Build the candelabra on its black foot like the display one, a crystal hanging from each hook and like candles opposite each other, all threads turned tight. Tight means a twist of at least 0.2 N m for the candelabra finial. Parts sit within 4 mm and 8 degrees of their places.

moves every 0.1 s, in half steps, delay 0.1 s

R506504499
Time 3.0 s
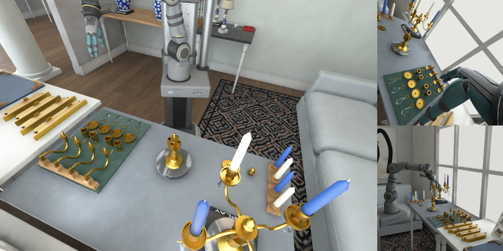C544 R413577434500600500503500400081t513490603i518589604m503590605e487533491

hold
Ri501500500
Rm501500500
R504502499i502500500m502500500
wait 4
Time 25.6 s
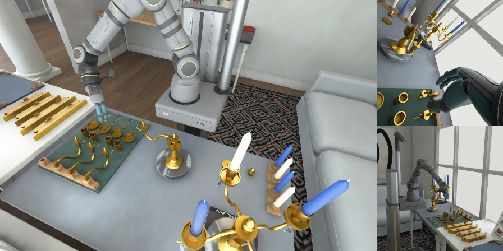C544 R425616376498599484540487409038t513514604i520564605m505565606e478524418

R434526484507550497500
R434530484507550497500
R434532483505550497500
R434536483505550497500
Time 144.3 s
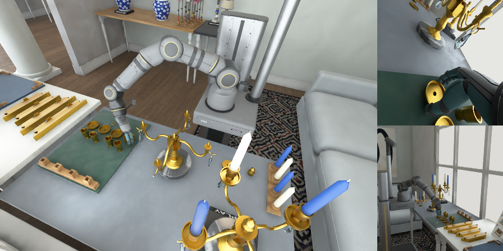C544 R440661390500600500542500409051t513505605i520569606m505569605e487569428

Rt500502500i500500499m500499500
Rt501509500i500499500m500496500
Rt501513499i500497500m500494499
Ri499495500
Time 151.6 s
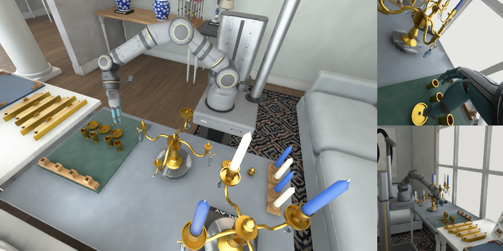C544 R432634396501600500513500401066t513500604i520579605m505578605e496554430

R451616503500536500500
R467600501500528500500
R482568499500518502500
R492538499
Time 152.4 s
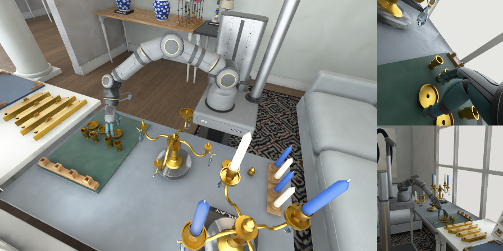C544 R423654396500600500491500400066t513500604i520579605m505578605e488567431

hold
R500520498
R500536500502500500500
R502546500
R502542500
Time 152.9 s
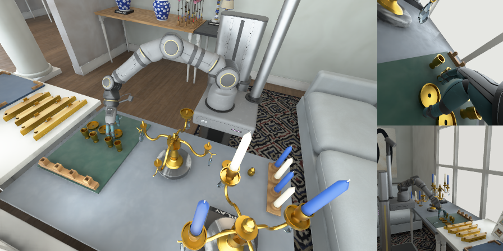C544 R423657396500600500491500400066t513500604i520579605m505578605e487568431

R502530498
hold
hold
hold
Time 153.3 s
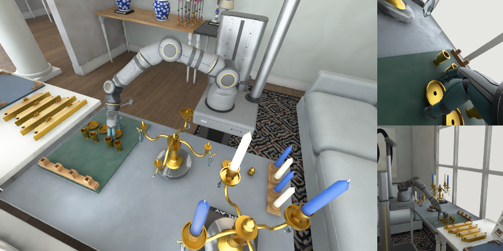C544 R423661396500600501491501400066t513500604i520579605m505578605e486571431

hold
Rt500505500i500495500m500495500
hold
Rt500505500m500495500
Rt500505500i500495500m500495500
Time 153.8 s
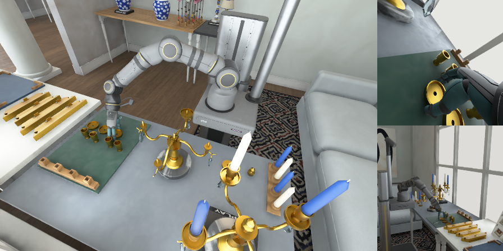C544 R423661396500600500491500400058t513504604i520574605m505575605e486571431

Rt500505500m500495500
Rt500505500i500495500m500495500
Rt500499500i500495500m500495500
Rt500502500i500499500m500499500
Rt500508500i499498500m500498500
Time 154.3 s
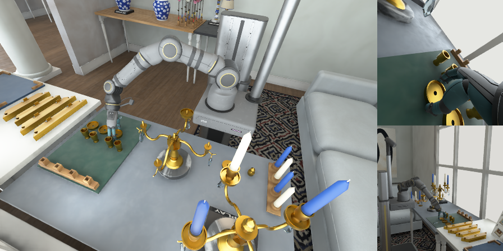C544 R423661396500600500491500400051t513507605i520570605m505570605e486571431

Rt501513499i499497499m500497499
Rm500496499
Rt500512499i500494500m500494499
R500490500i500493500
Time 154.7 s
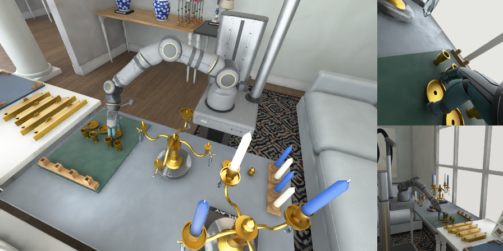C544 R423661396500600500491500400049t513509604i520570605m505571605e486571431

R502468498500498500500
R516440498500494500500
R539416497500490500500
R565400497500484500500
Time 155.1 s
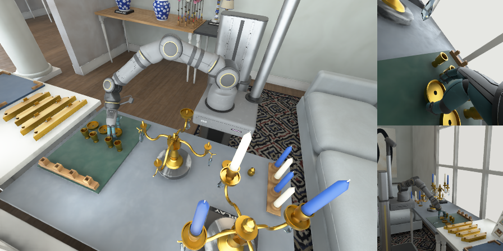C544 R424657396500600501492501400048t513509604i521570605m505570605e487568431

R585392496500482500500
R598390494502478500500
R604390493502476500500
R609392487502474500500
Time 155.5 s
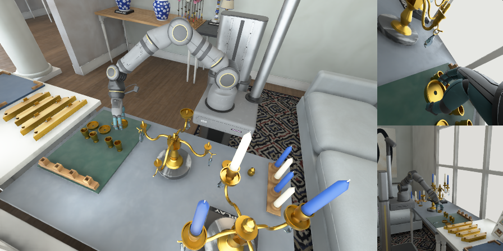C544 R435641396499600501500501400048t513509604i521570605m505570605e497553432

R611396485500474498500
R618402480500472498500
R621408475500472498500
R626418467500472498500
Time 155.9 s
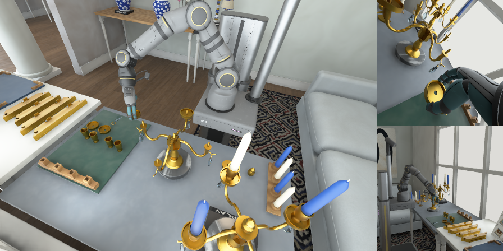C544 R452624394499600501514501401048t513509604i521570605m505570605e512539430

R629426458500472500500
R632438450500470498500
R633446442500470500500
R633456434502470498500
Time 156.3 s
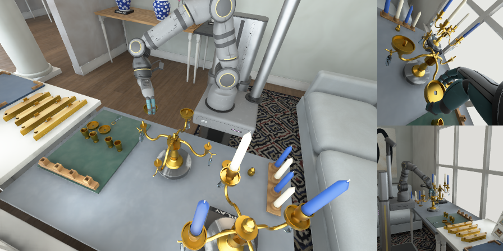C544 R472612389498600501529502404048t513509604i521570605m505570605e530531427

R631462428500472500500t502511499
R629470419500472498500
R626476413500472500500
R620482406500474500500
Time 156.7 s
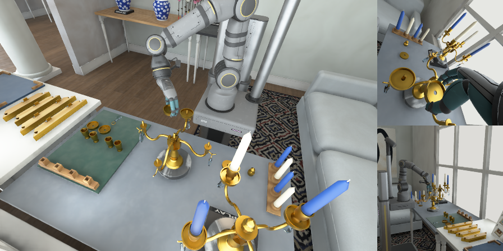C544 R490605380497600501542502409049t513509604i521570605m505570605e546529425

R615486399500474500500
R612494395500476498500
R606504392500476498500
R593520402500480500500
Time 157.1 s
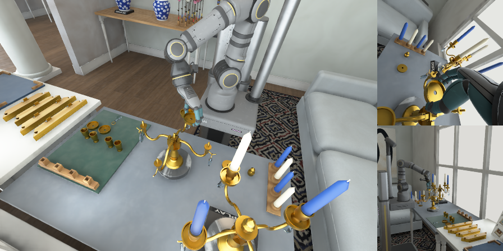C544 R511602363497600502555503417048t514509604i521570605m505570605e554529425

R572538419498484500500
R548542444498490500500t499511499
R525532469
hold
